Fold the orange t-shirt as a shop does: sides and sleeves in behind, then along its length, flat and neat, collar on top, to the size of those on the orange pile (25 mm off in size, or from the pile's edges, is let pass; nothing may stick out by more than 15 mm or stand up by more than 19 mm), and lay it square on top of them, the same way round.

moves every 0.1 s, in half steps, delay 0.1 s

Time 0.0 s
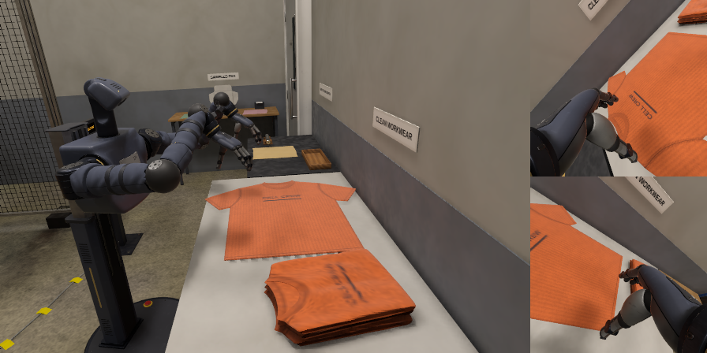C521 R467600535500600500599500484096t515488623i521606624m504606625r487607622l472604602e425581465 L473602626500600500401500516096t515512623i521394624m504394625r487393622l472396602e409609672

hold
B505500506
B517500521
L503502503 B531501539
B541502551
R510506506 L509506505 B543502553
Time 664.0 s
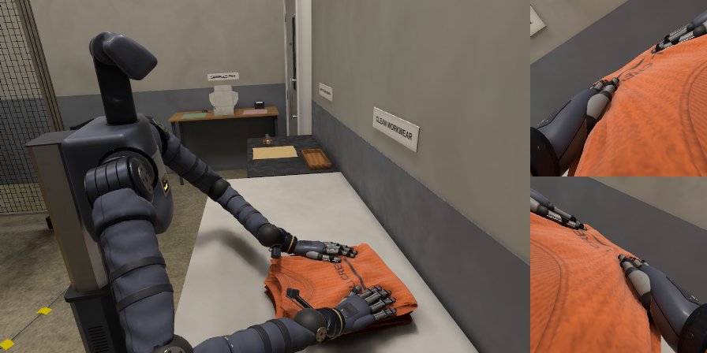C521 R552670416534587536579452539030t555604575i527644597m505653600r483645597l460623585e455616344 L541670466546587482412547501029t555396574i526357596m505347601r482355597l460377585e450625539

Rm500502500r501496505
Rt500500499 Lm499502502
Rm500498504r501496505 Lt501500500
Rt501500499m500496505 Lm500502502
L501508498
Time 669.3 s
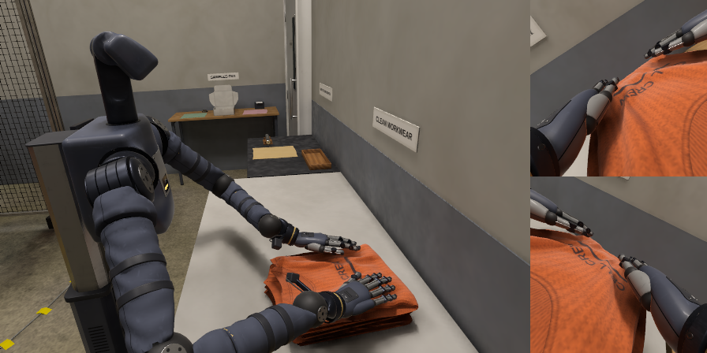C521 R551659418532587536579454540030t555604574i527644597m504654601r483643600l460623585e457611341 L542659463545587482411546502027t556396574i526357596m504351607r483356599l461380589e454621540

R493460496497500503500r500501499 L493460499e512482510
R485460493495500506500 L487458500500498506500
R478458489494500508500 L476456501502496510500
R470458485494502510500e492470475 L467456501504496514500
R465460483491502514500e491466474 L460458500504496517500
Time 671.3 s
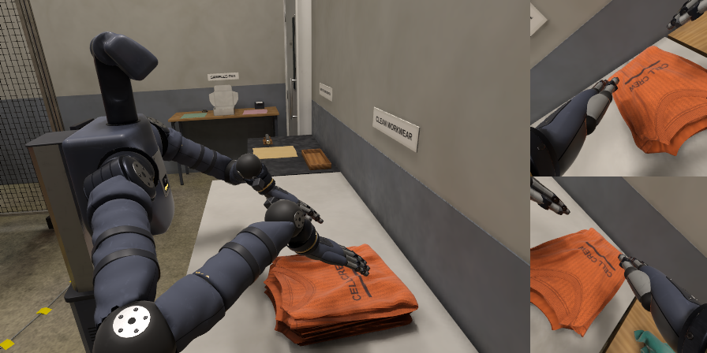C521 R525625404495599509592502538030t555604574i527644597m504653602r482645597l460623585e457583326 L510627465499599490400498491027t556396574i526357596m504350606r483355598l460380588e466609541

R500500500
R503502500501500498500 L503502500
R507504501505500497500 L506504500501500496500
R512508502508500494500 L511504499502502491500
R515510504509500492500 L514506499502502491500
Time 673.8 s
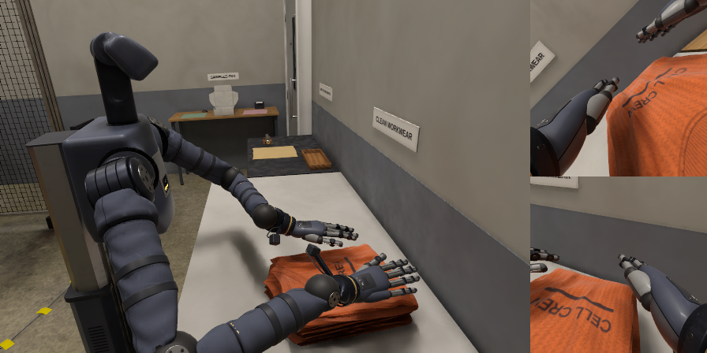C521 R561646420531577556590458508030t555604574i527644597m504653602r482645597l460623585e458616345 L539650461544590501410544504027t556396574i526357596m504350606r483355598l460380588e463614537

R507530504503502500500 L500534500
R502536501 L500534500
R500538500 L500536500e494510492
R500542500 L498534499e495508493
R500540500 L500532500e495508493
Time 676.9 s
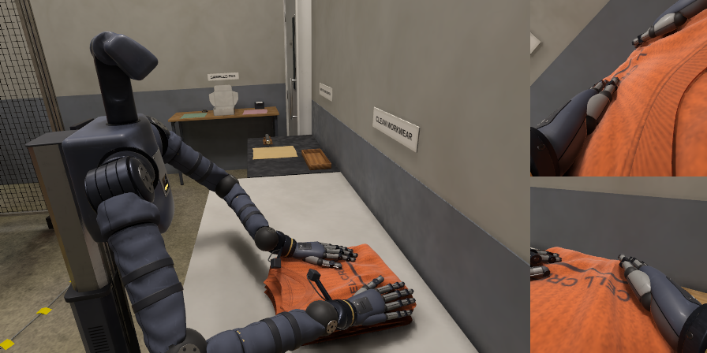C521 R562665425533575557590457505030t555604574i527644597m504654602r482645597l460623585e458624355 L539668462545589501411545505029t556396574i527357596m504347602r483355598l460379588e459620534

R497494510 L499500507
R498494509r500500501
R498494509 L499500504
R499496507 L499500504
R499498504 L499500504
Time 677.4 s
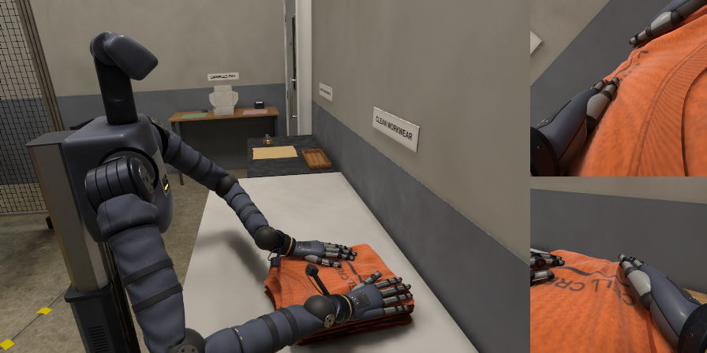C521 R561664427533575557590457506030t555604574i527644597m504654602r482645597l460623585e457626357 L539668464545589501411545505029t556396574i527357596m504347602r483355598l460379588e458620535

hold
R499500502
hold
hold
R500490500 L499490502
R500478500 L499480502
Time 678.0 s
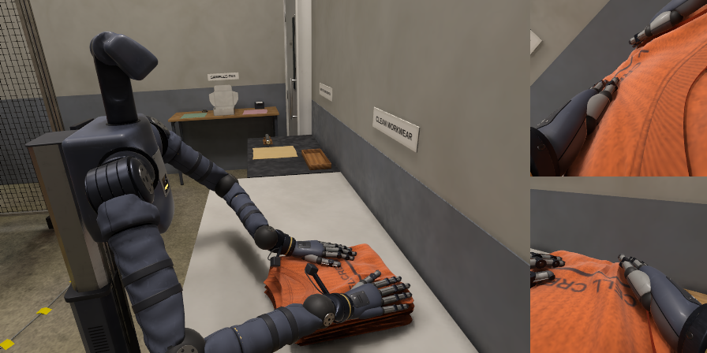C521 R561664428533575557590457505030t555604574i527644597m504654602r482645597l460623585e456627358 L539668464545589501411545505029t556396574i527357596m504347602r483355598l460379588e458620536

R500472500 L500474500
R500474500 L498474499
R495474496 L494476498e508492506
R489474491 L485476496e506492505
R476476485 L472478490e500498503
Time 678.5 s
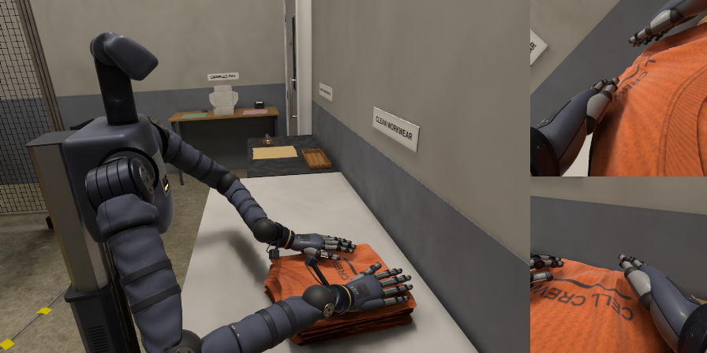C521 R560656427533575557590457506030t555604574i527644597m504654602r482645598l460623585e456626356 L538661464545589501411545505029t556396574i526357596m504347602r483355598l460379588e459618537

R467476477 L462480486
R461484475502500501500 L458484485500498503500
R462490473 L456490484
R461502475 L457498482
R458512478500500500500 L457506482e490512494
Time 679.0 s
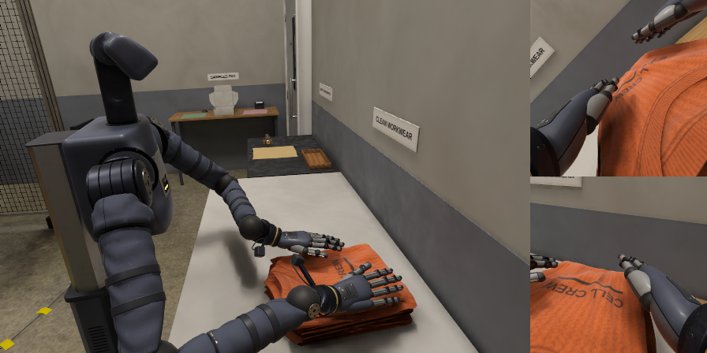C521 R551652421533575557590457505030t555604574i527644597m504654602r482645598l460623585e448624349 L527657460544590501410544504029t556396574i526357596m504347602r483355598l460379588e457619538

R459518481 L457512482e491512492
R465524483 L459518484
R478528489 L471520488
R490528494 L484520494
R496530499 L494526498
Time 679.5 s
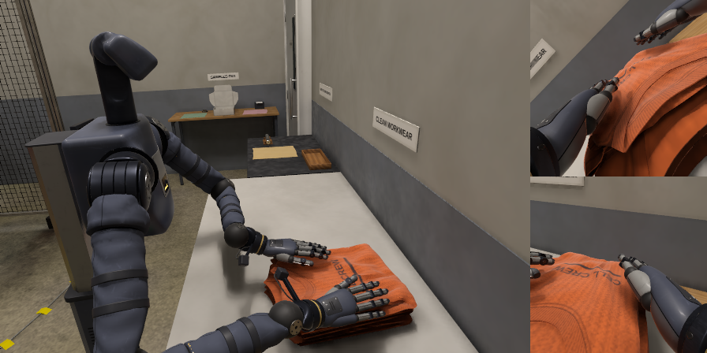C521 R542658416533575557590457505030t555604574i527644597m504654602r482645598l460623585e438623344 L517661456544590501410544504029t556396574i526357596m504347602r483355598l460379588e454623536

R499528502 L498528499
R500526503 L500526500
R499522504 L499522502
R498514506 L500514503
R498504509 L500504503
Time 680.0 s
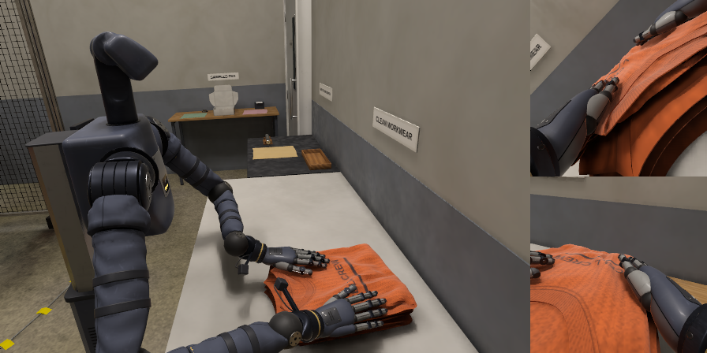C521 R542665417533575557590457505030t555604574i527644597m504654602r482645598l460623585e438624346 L517667456544590501410544504029t556396574i526357596m504347602r483355598l460379588e452626534

R497500510
R497500513 L499498504
R497500513 L498500506
R497498513 L498500506
R497498513 L499500504e505494507
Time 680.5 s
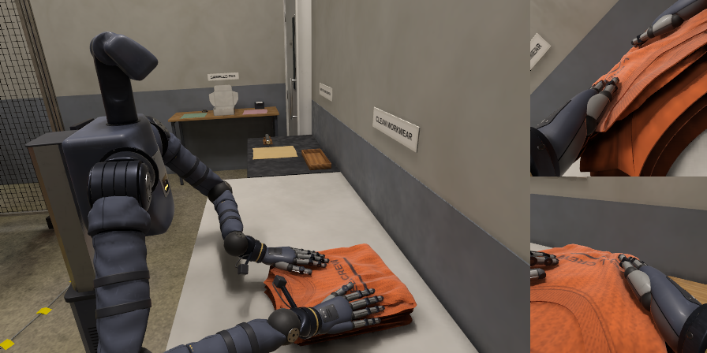C521 R541665420533575557590457505030t555604574i527644597m504654602r482645598l460623585e437627349 L516668457544590501410544504029t556396574i526357596m504347602r483355598l460379588e451626535

R498496512 L500500506
R498496512 L499500507
R499494510 L498500506
R498494509r500500499 L499500504
R499494507 L499500504
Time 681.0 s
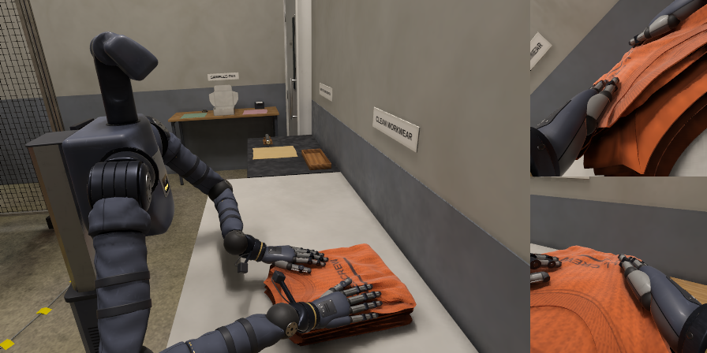C521 R541664423533575557590457505030t555604574i527644597m504654602r482645598l460623585e436629351 L516668458544590501410544504029t556396574i526357596m504347602r483355598l460379588e451625537

R498498506
L500500503
Rr500500501
hold
Rl501500500
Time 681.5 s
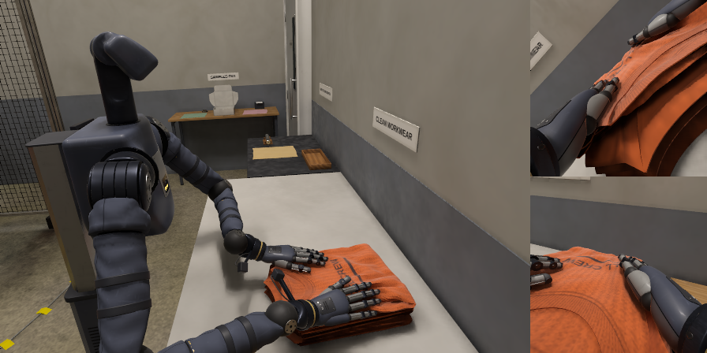C521 R540664424533575557590457505030t555604574i527644597m504654602r482645597l460623585e436629352 L516668459544590501410544504029t556396574i526357596m504347602r483355598l460379588e451625537

hold
hold
R502496501 L499496502
R500490500 L499492502
R500484500 L500486500
R499480502 L500480500
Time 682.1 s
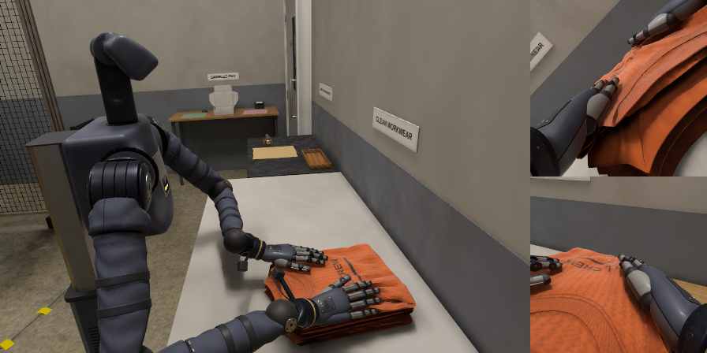C521 R540663424533575557590457505030t555604574i527644597m504654602r482645598l460623585e436629352 L516667459544590501410544504029t556396574i526357596m504347602r483355598l460379588e451625538

R500472500 L500476500
R500466500 L500474500
R500462500 L500468500
R500458500 L500464500e512488505
R498458499 L500462500e515486504
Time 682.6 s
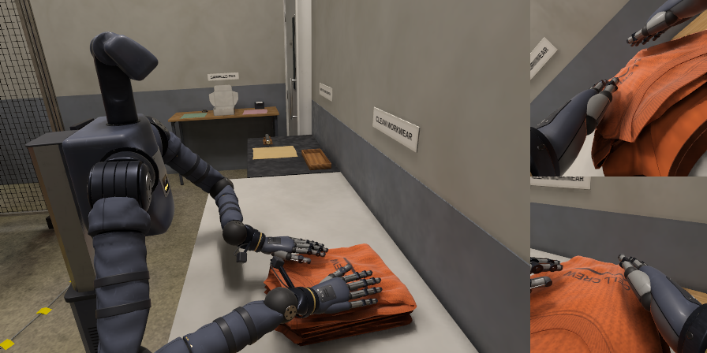C521 R540653424533575557590457505030t555604574i527644597m504654602r482645598l461623585e436628350 L516659459544590501410544504029t556396574i526357596m504347602r483355598l460379588e452623538

R495462496497498500500 L498462499e513488503
R488464490495494503500e505478475 L497460500
R480464483492492504500e505464460 L494458500499500504500
R470468477488488505500e508444444 L487458502498498509500
R464468472484486507500 L481458504497498510500
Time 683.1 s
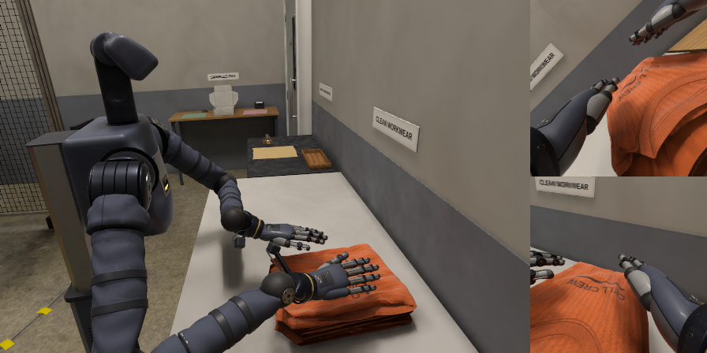C521 R538644421529578555591459510030t555604574i527644597m504654602r482645598l461623585e437623344 L515649459543590501410543504029t556396574i526357596m504347602r483355598l460379588e456620540

R460470466479484509500 L478456505495498512500
R460470466478484510500 L475458508494496516500
R463470466478484510500 L475462508496496517500
R467472467478486510500 L479464509496496517500
R475472471478492510500 L485464508494496519500
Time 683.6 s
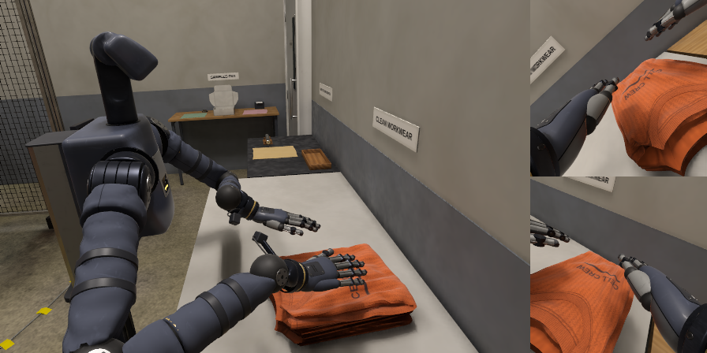C521 R527636412516589543591470530030t555604574i527644597m504654602r482645598l461623585e441599327 L509638461531595498405531500029t556396574i526357596m504347602r483355598l460379588e457618540

R481470476479496509500 L489468509493496518500e513488500
R486470480479496509500 L492472512494498516500
R490472484481498510500 L496476515497498516500
R494474485481498510500 L496478515497498516500
R494478485481498510500 L497480513496498515500
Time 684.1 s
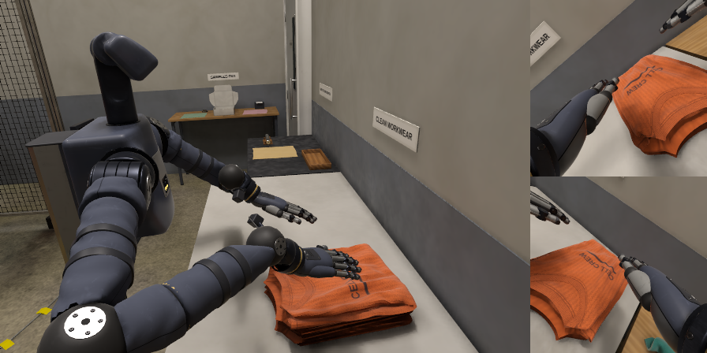C521 R521628404505597523591486539030t555604574i527644597m504654602r482645598l461623585e445579321 L505629464514599493401513495029t556396574i526357596m504347602r483355598l460379588e460616540

R496482486482500509500 L498484512494498513500
R498484490486500507500 L499488510497498510500
L499494507499498507500
hold
R500500500 L500500500500500500500
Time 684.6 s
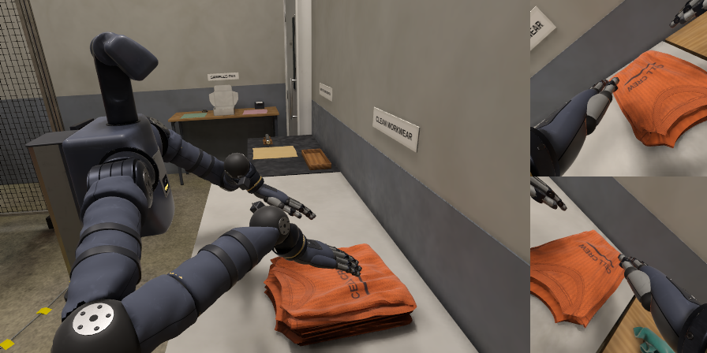C521 R520624401499599511591496540030t555604574i527644597m504654602r482645598l461623585e449579322 L504626466504599490400503493029t556396574i526357596m504347602r483355598l460379588e461615540

hold
hold
hold
R500498500
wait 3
R505504504500500497500 L495502496500502497500
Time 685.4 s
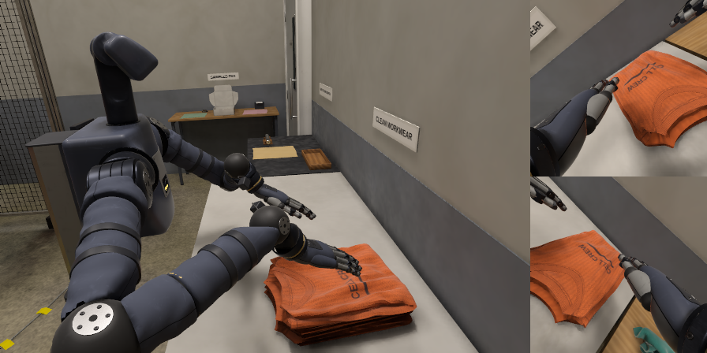C521 R520624401499599511591496540030t555604574i527644597m504654602r482645598l461623585e449579322 L504626466504599490400504493029t556396574i526357596m504347602r483355598l460379588e461615540

R509508508501500496500 L490506494501502496500
R512510510504498495500 L488508492501504496500
R512512510505498494500 L486508491502504494500
R514514512506500492500 L485510490502504494500
R517516514506500492500 L485510490501504493500
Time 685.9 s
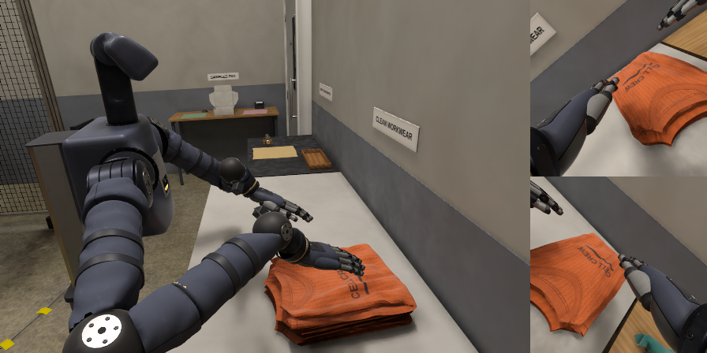C521 R523626403503599514591491541030t555604574i527644597m504654602r482645598l461623585e449584323 L501628464508599491400508496029t556396574i526357596m504347602r483355598l460379588e460616540

R518518513505498491500 L485512490501504493500
R520520514506498490500 L482516490502506494500
R520522514508498491500 L482518490502506494500
R520522514508500491500 L483518489501504493500
R521524515506500490500 L485518490501504493500
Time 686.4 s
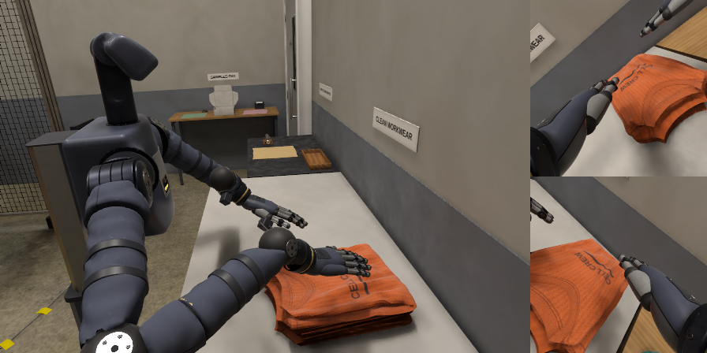C521 R529632407511597521589481541030t555604574i527644597m504654602r482645598l461623585e449593326 L497632461515599492401515501029t556396574i526357596m504347602r483355598l460379588e458618540

R522526514506498490500 L484520491502504494500
R524526515509498489500 L485522493502504494500e493504502
R525528516510500488500 L485522493e492504504
R530530517509500486500 L485522496500502497500
R530530517509500486500 L487524497501502498500
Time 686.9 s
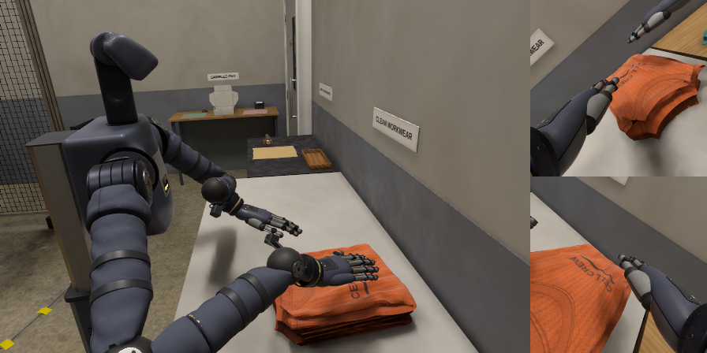C521 R535638412520594528586470540030t555604574i527644597m504654602r482645598l461623585e448603331 L494637459519598493402519504029t556396574i526357596m504347602r483355598l460379588e455620541

R528528516508498488500 L488526498501502498500
R527530515508498488500 L491526498
R525532513508500488500 L491528498
R521534512508500491500 L490528499
R516532509505500494500 L492528501
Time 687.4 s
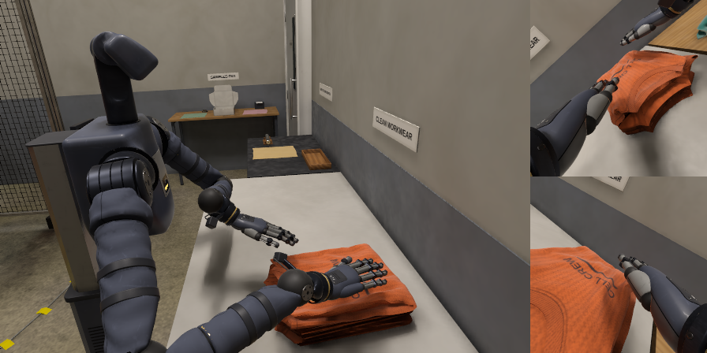C521 R543647416530589535582457539030t555604574i527644597m504654602r482645598l461623585e449612338 L491644458520598494402521506029t556396574i526357596m504347602r483355598l460379588e451623542

R510534506504500495500 L492530501e490504505
R506536502 L494530500
R503536500 L497528500
R500536500 L497526500
R500538500 L497526500
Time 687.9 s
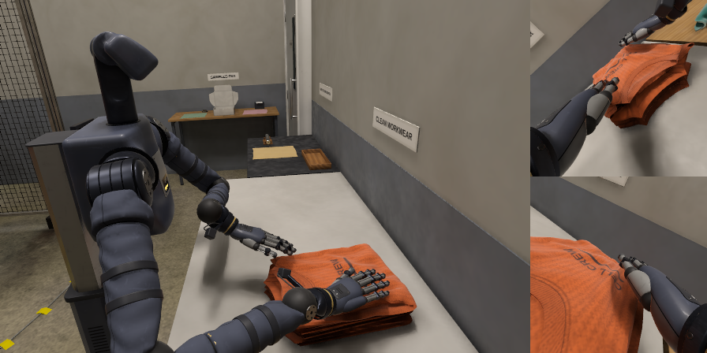C521 R546657418533586538580453537030t555604574i527644597m504654602r482645598l461623585e449616341 L489653459520598494402521506029t556396574i526357596m504347602r483355598l460379588e448625543

R500538500 L498524499
R500532500 L500522500
R499530502 L502520501
R500528500 L499518502
R500524500 L497516500
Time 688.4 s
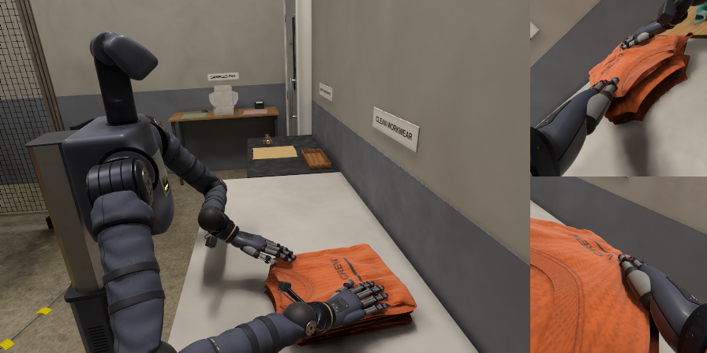C521 R546667418533586538580453537030t555604574i527644597m504654602r482645598l461623585e449619344 L489659459520598494402521506029t556396574i526357596m504347602r483355598l460379588e445626543

R498520499 L500514500e502500501
R498514499 Le504498501
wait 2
Rr499497503l499499501
Rm500499501
Rr499496503
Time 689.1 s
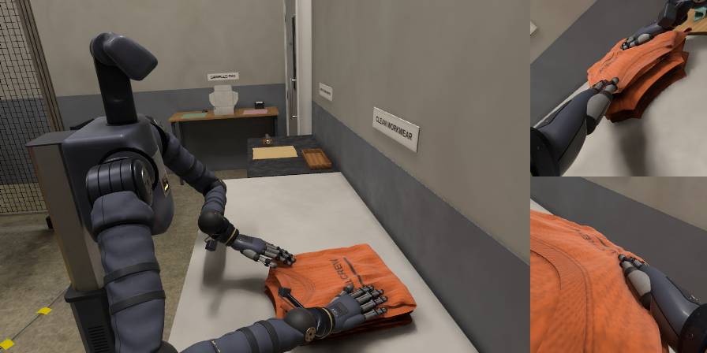C521 R546670418534586538579452537031t555604574i527644597m504654601r483647596l460623585e449620345 L489661459520598494402521506029t556396574i526357596m504347602r483355598l460379588e445626544

Rm501499502r499496504
hold
hold
Rm500498502r499496505
Rm500498501
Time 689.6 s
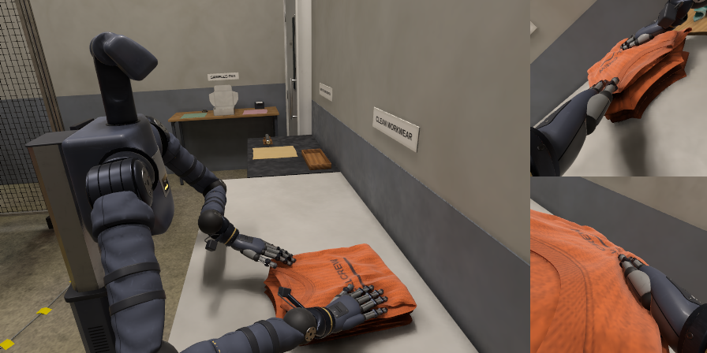C521 R547670418534586538579452537031t555604574i527644597m505654602r483646596l460623585e449620345 L489661459520598493402521506029t556396574i526357596m504347602r483355598l460379588e445626544

R497510500502500507500r499496505 L500502500
R496512499502502513500t500500499m500499500 L500502500500498500500
R494510500504502514500r499495506l500499501e515484492 L497502500
R494508500504500514500e517480489 L496500499
R497510500502500513500t499501500r499493507e512488495 L496500499
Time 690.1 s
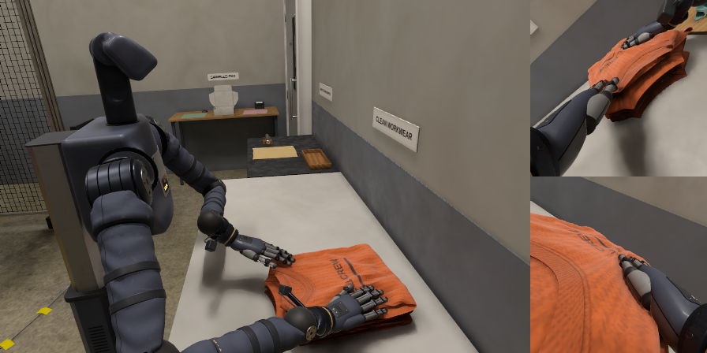C521 R546669418531586540581454536030t555604574i527644597m505654601r483647595l460624584e451618344 L488662459521598494402521505029t556396574i526357596m504347602r483355598l460379588e444627543

R497512503t498501500m499499502r498493508l500498502e506498500 L493500499
R496514505t500501501l500498503e504500501 L490502499
R495514506r498492508 L487502500
R496514507r498492509 L487500500
R495514512t501500500r499492509l501497503 L486500501
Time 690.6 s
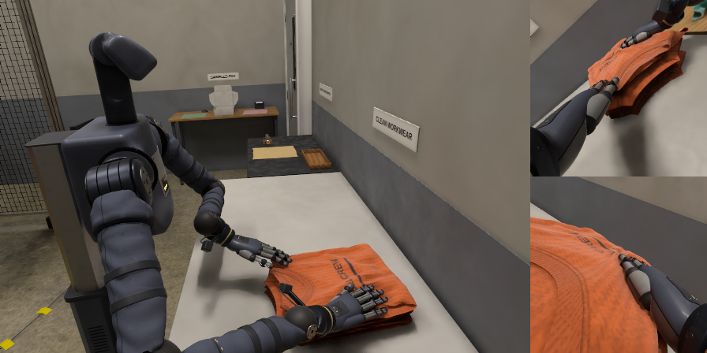C521 R546669418529586541582455535030t555604574i527644597m504654601r482647595l460624584e451618344 L486662458521598494402521505029t556396574i526357596m504347601r483355598l460379588e443627543

R494514513r499491509 L484502500
R493514515t501499500m500498502l502497503 L484502500
R494514516r501491509 L487502500
R493516518t499500500l502497504 L487502500m500500501
R491516516m501499501r502491510l502497504 L486500501
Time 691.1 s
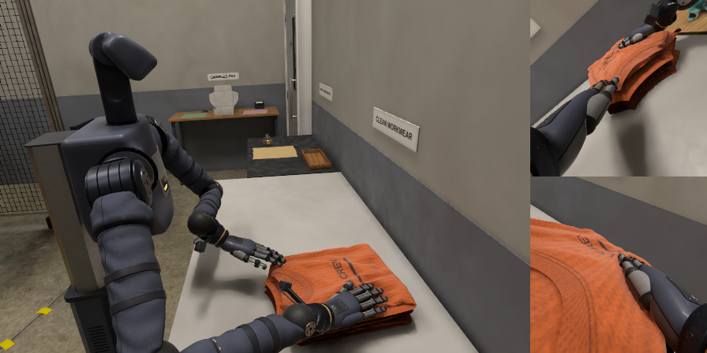C521 R546669420530586541583455534030t556604574i527644597m503653602r480646596l459623584e450620345 L481662458521598494402521505029t556396574i526357596m504346601r483355598l460379588e441629543

R491516516r503491510 L486500501
R491516516 L486502501m500501501
R491516516m502499501r504490510 L489502501m500500499e500500500
R493516515l502496504 L492502501m500501500
Rm502500501r504490510 L492500501m500502501
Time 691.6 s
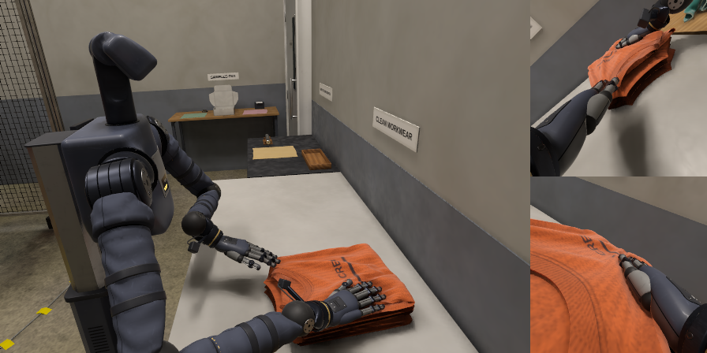C521 R545669422530586541583455534030t555604574i527644597m504653602r480645597l460623584e449622347 L477662458521598494402521505030t556396574i526357596m504346601r483355598l460379588e439630543

Rm501500501l502496504 Lm500502502
Rr504491510 L497500500
Lm500501502
Rm500500499 L502502501
Rl502497505
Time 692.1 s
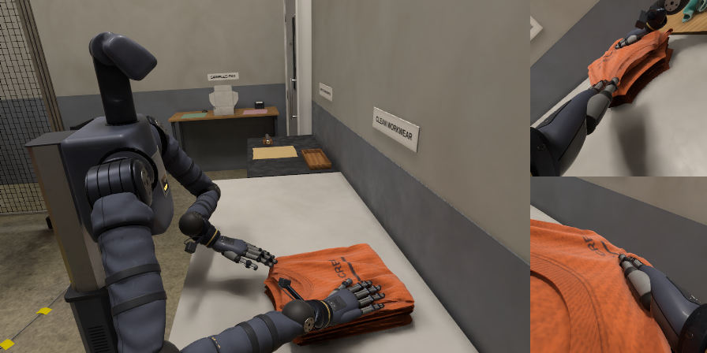C521 R545669423530586541583455534030t555604574i527644597m505653602r482645597l460623585e449622347 L475662458521598494402521505029t556396574i526357596m504347602r483355598l460379588e439630543

Rm499499500
Ll500501501
Rr502490509l501498503 Ll500498497
hold
Rl501498502 L503502503
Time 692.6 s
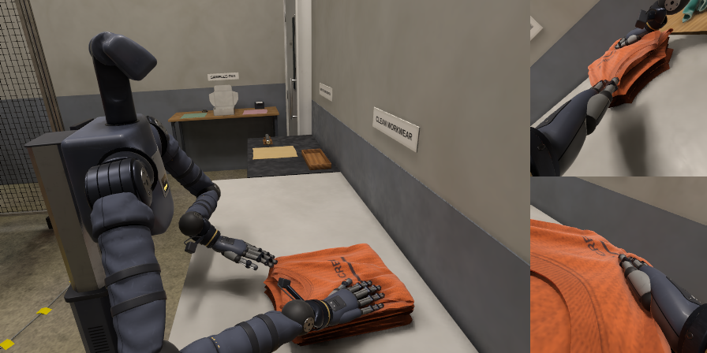C521 R545668423530586541583455534030t555604574i527644597m505653602r483645598l461623586e449622347 L475662458521598494402521505029t556396574i526357596m504347602r483355598l461381590e439630543

Rm500500501
hold
R492518509l500498501
Rr501492508 Lm499500500
Rl500499500
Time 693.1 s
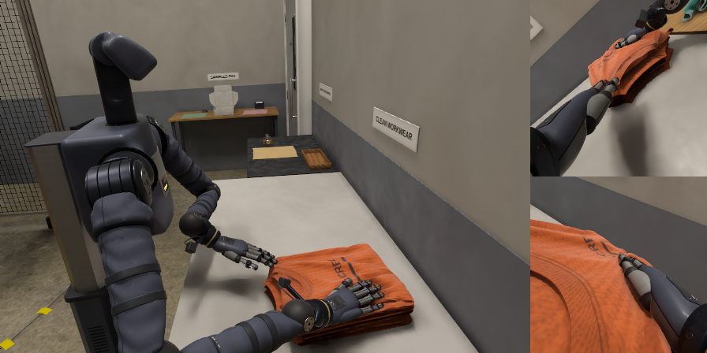C521 R545668423530586541582455534030t555604574i527644597m504653602r483644598l460622586e449622347 L475662458521598494402521505029t556396574i526357596m504347602r483355598l461379588e439630543

Rl500499500
Rm500500499r501492508l500500499 Lm500500501
R494516508l500501497 L504500501
R494512508l500502496 L504496501m501501501
R494506508r501492508l500502496 L503492500m501501500
R495498506m500500501l500503494 L504484501
R495488506l500503493 L509478502
